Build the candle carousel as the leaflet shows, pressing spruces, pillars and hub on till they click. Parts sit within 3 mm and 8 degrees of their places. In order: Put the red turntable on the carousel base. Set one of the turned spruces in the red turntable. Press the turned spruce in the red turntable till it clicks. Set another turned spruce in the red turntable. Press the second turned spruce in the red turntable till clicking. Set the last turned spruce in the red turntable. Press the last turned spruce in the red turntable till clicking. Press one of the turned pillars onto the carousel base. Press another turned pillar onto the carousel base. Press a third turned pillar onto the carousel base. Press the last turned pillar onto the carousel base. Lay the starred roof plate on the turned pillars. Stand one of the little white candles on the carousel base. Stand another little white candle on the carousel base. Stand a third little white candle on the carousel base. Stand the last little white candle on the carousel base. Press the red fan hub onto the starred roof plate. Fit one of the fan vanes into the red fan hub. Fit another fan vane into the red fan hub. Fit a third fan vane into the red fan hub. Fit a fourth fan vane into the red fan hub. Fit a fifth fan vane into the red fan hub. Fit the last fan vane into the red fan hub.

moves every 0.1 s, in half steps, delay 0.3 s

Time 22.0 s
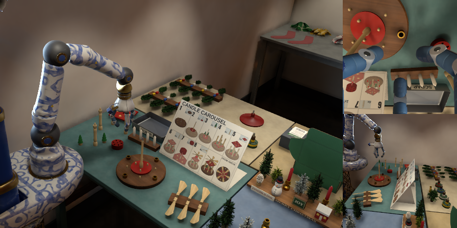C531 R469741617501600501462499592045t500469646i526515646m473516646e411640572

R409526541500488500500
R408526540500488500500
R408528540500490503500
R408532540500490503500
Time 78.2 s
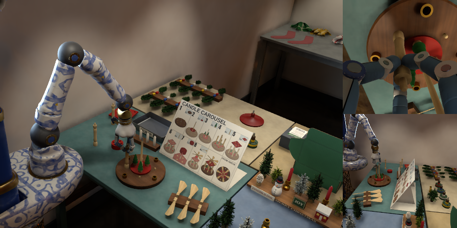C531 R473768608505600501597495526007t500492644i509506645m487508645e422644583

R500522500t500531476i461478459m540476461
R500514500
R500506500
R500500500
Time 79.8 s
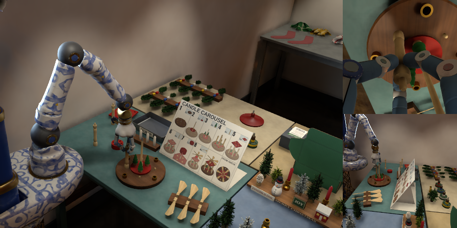C531 R473768608505600500597495526012t500489645i512506645m484509646e422644583

Ri508505501m494504501
Rm500499500
Rm502499500
R500494500m501499500
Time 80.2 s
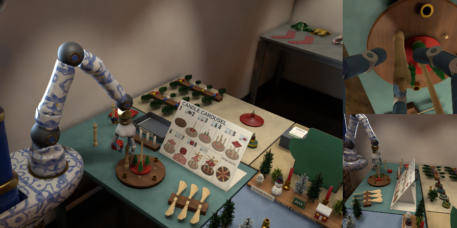C531 R473768608505600500597495526039t500474646i523513646m475515646e422644583

R500486500
R500472500
R502454499
R501444504
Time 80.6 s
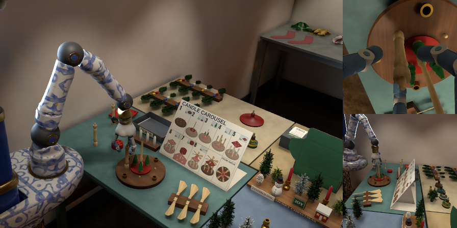C531 R473767608505600500597495526047t500469646i527516646m472516646e421644583

R497442512
R491448531
R482452557
R478462578500500503500
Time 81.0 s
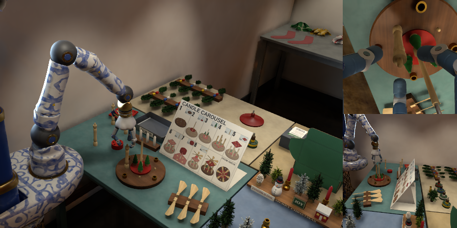C531 R473758609505600501597495525047t500469646i527516646m472516646e416642579

R474472593
R471482603501502502500
R469488607501502502500
R470494606
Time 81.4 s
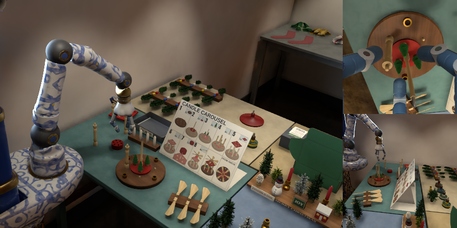C531 R469747623504600500597496526047t500469646i527516646m472516646e412641578

R470498606501500502500
R470502606502502503500
R470504606
R469508604501500502500
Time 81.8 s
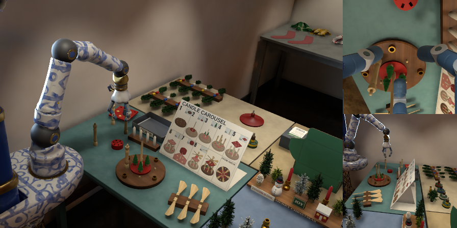C531 R463745643504600499597497525047t500469646i527516646m472516646e415644588

R469510604501500502500
R471512603
R472516602501500502500
R471520603501500502500
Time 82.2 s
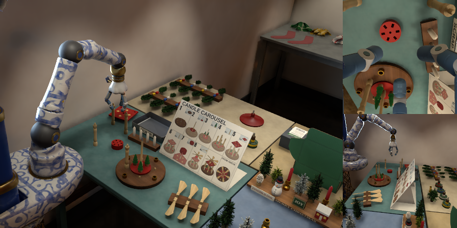C531 R455746669502600499597499524047t500469646i527516646m472516646e417650602

R471524603501502502500
R474526593
R478530582503500500500
R483530565
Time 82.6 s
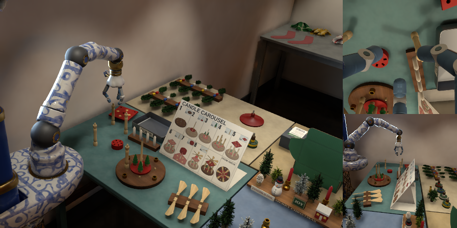C531 R449750692500600499597500523047t500469646i527516646m472516646e419662618

R489526543
R494522526
R498516514
R501510504
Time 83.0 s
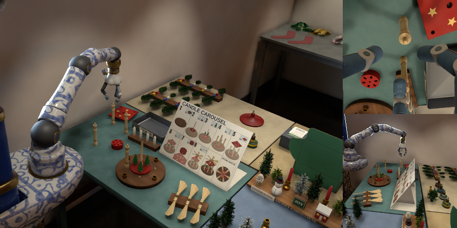C531 R444757708500600499597501523047t500469646i527516646m472516646e419678632

hold
hold
hold
hold
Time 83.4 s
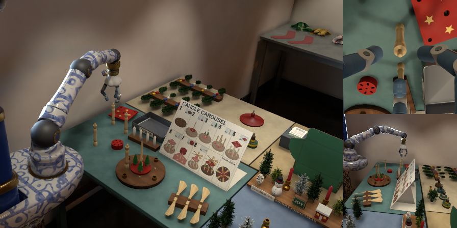C531 R443760711500600499597500523047t500469646i527516646m472516646e419683635

R500512500t500502500i498499500m502499500
R500528500t500505500i496498500m504498500
R499542498m504498500
R500548497t500505500i496498500m504498500
R502542499t500505500i496497500m504498500
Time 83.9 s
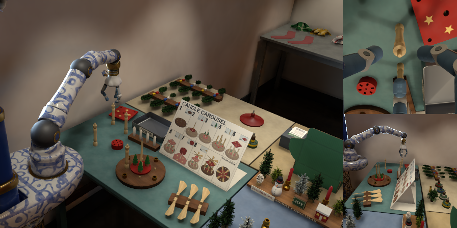C531 R443761711500600500597500523047t500469646i527516646m473516646e419683635

R500532500t500505500m504498500
R500522500t500505500i496497500m504498500
R499514498t500505500i496498500m504497500
R500506500t500505500i496498500m504497500
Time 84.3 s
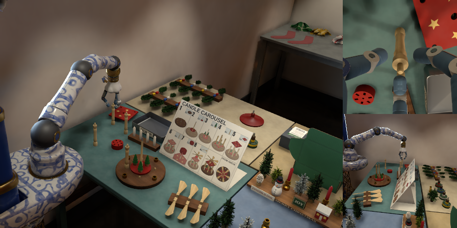C531 R443770711500600499597500523035t500476646i522513646m477513646e419686636

R500502500t500505500i496498500m504497500
Rt500505500i496498500m504498500
Rt500505500i496498500m504498500
Rt500505500i496498500m504498500
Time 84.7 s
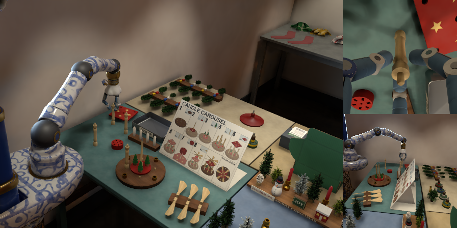C531 R443774711500600499597500523023t500482646i518510646m482510647e419687637

Rt500505500i496497500m504498500
Rt500506497i492495496m508495496
Rt500519487i475485481m526485481
Rt500531476i462478463m538478463
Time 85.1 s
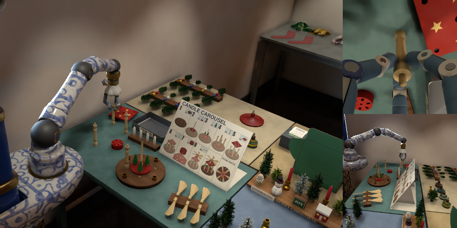C531 R443774711500600500597500523013t500488647i514508647m486508647e419687637

R500498500t500533473i460477458m541477457
R500490500i461477459
R500478500t500531475
R500460500
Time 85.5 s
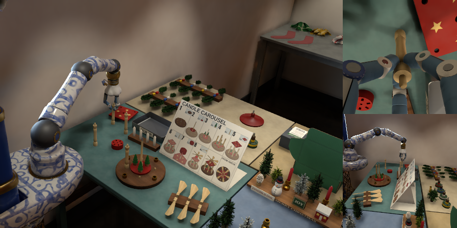C531 R443774711500600500597500523008t500491645i511507645m488506646e419687637

R500442500m540478458
R500420500
R500408497
R502410496
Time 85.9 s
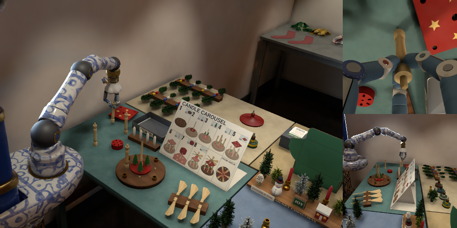C531 R443769711500600500597500523007t500492644i511507645m488506646e419685636

R506426491
R516442474
R526454454
R538466430
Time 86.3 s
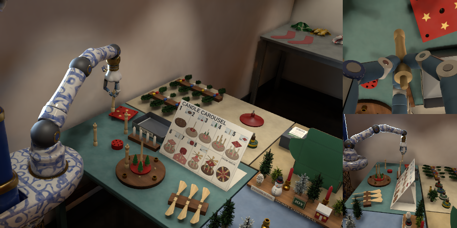C531 R443751710500600500597500523007t500492644i511507645m488506645e419680633

R548478413
R552490405498498501500
R554498404
R554504404
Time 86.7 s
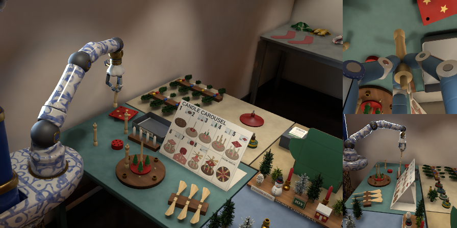C531 R449740701500600500597500523007t500492644i511507645m488506645e420670625

R553508402
R552512405
R552516405t500530476m541479458
R552520405500498500500
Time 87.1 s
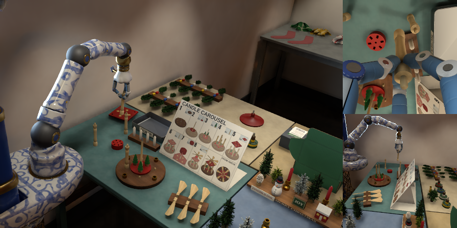C531 R461739680499600500597501524007t500492644i511507645m488506645e422657611

R552522405
R552526405
R552528408
R550534409
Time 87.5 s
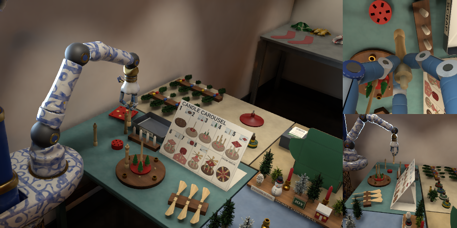C531 R472743659499600501597501524007t500492644i511507645m488507646e424651600

R548538413497498500500
R540540429
R530540443
R519538464
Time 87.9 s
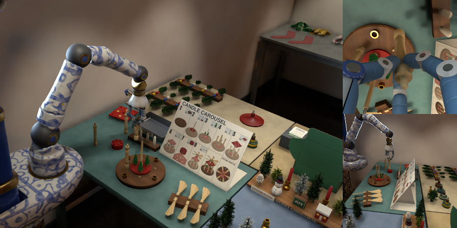C531 R484749638499600501597501524007t500492644i511507645m488507646e427649592

R510534483
R503524498
R500514500
R500506500
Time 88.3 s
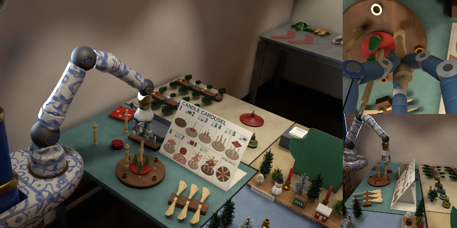C531 R491758625499600500597501525007t500492644i511507645m488507646e432651591

hold
hold
R496504501501500494500
R493508500500500490500t500530477m541479457
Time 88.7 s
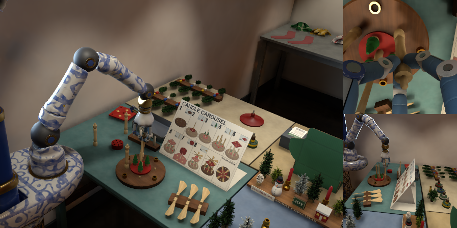C531 R491762625499600500597501525007t500492644i511507645m488507646e434652592

R494506499500500490500
R497506500501500494500
R499508498500500497500
R499508498
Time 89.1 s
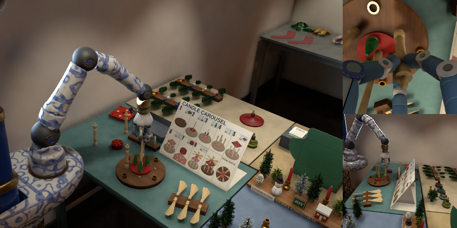C531 R491763625503600500597497525007t500492644i511507645m488507645e432651592

R500510500
R500510500
R500510500
R500508500i461478458
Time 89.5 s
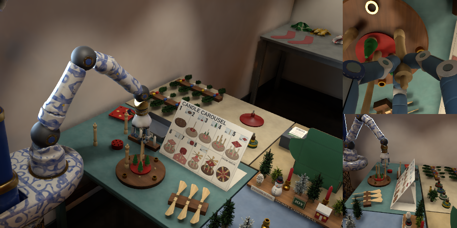C531 R490765625506600500597495525007t500492644i511507645m488507645e432651592

R500506500
R500506500
hold
hold
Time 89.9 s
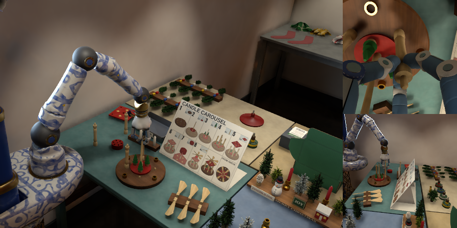C531 R490767625506600500597495525007t500492644i511507645m488507645e433652593

hold
R500506500
R500512500
R500518500
R500522500t500529478m541480457
R500528500t500531475i461477460m540477459
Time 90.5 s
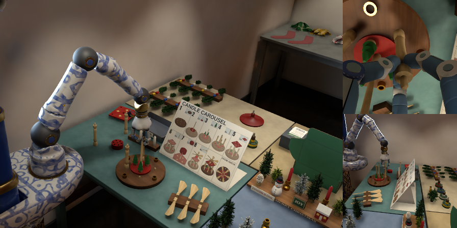C531 R490768625506600500597494525007t500492644i511507645m488507645e433652593

R500532500
R500534500
R500532500
R500524500
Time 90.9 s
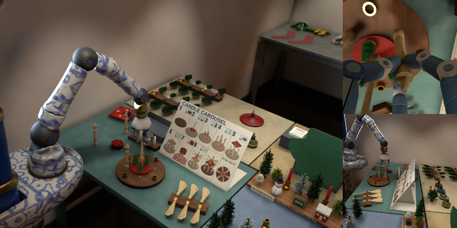C531 R490768625507600501597493525007t500492644i511507645m488507645e433652593

R500514500
R500508500
R500502500
R500500500
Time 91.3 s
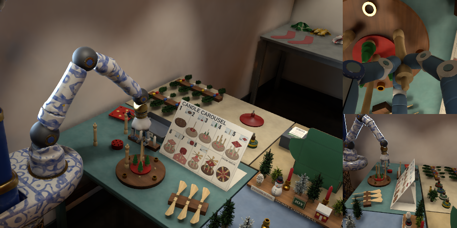C531 R490768625507600501596493525007t500493644i511507645m488506645e433652593

hold
hold
Rt500517489i477486483m524487483
Rt500500499i499500500m501500500
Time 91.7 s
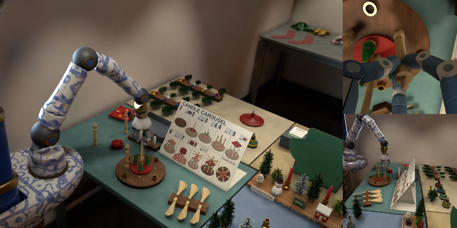C531 R490768625506600500597494525007t500492644i511507645m488506645e433652593

Rt500499500i501500500m499500500
Rt500499500i501501500m499500500
Rt500499499i501501499m499500499
Rt500498499m499501499
Rt500488501i508504500m493505500
Rt500482502i515508501m486509500
Rt500483502m488508501
Ri507504501m493504501
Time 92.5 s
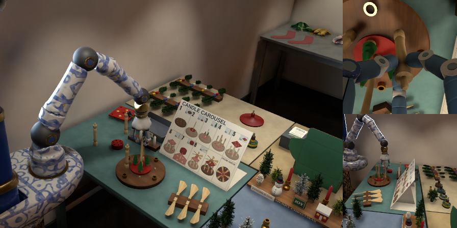C531 R490768625506600500597494525014t500489644i514509645m485508645e433652593

hold
hold
R500494500
R500486500
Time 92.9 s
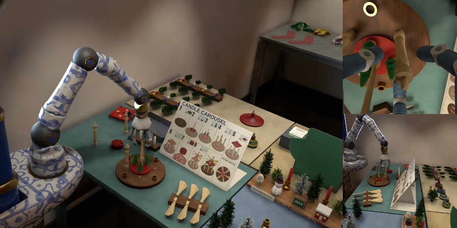C531 R490768625506600500597495525047t500469646i527516646m472516646e433652593

R500470500
R500454500
R498442504
R495436511
R488440528498498501500
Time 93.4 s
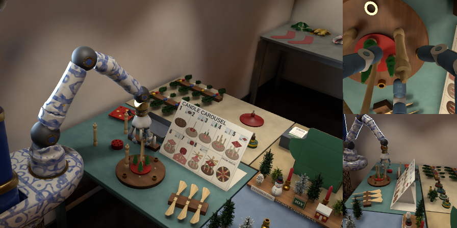C531 R490765625506600500597494525047t500469646i527516646m472516647e432651592

R480450551500494503500
R471462573500492503500
R465476587500490503500
R461486600500490503500
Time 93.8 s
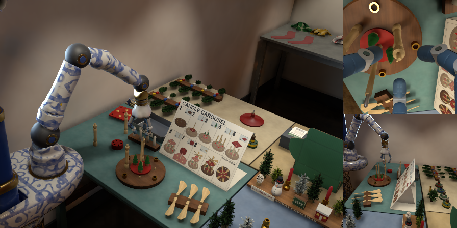C531 R489752628506600500596495526047t500469646i527516647m472516647e426648589

R461496600500490503500
R460504601500488503500
R460512598500490503500
R462518597502490503500
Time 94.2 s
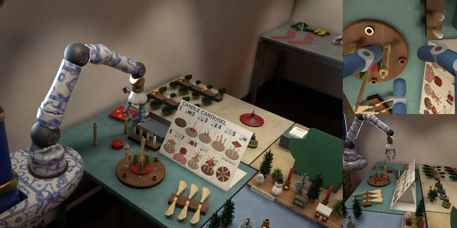C531 R482745646504600499594497533047t500469646i527516647m472516647e425649595

R462524597502488503500
R463530591501490502500
R467534581501492502500
R474536566501494502500
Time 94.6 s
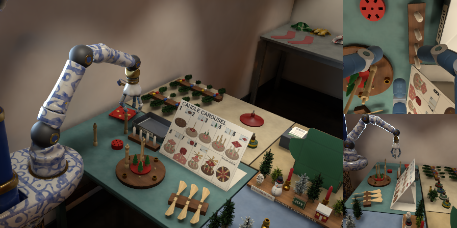C531 R473748668501600499592499540047t500469646i527516647m472516647e426656607

R483534545503496500500
R490528524
R495520511
R499512506
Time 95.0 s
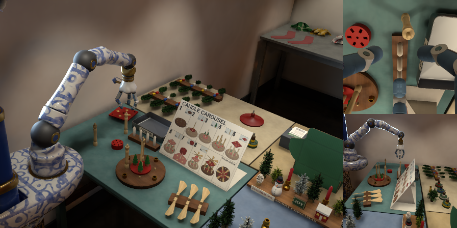C531 R465755686500600499589501546047t500469646i527516647m472516647e427667619

hold
hold
hold
hold
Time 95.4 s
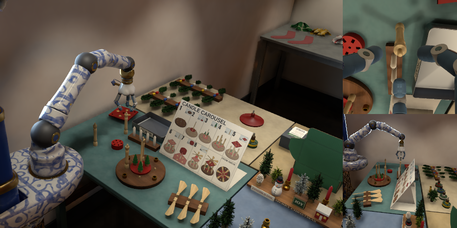C531 R464760690500600500588500547047t500469646i527516647m472516647e428670622

R499512498t500502500i498498500m503499500
R499528498t500504500i496497500m504498500
R500542500498500501500m504498500
R502548499t500504500i496498500m504498500
R500542500t500504500i496498500m504498500
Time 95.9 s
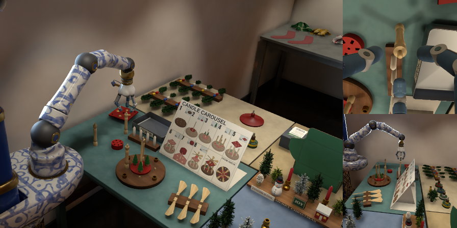C531 R464762690500600500588500547045t500470646i527515647m473515647e428670622

R500532500t500504500i496498500m504498500
R500520500t500504500i496498500m504497500
R500514500t500504500i496498500m504497500
R499508498t500504500i496498500m504497500
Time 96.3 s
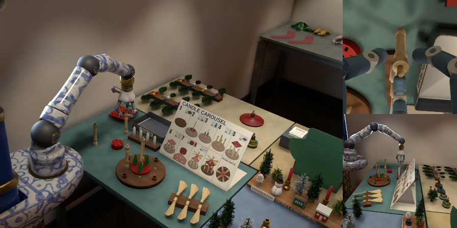C531 R464771690499600499588501547034t500475646i522512647m478513647e429674624

Rt500504500i496497500m505498500
Rt500504501i496497500m505498500
Rt500504501i496497500m505498500
Rt500505500i495498500m505497500
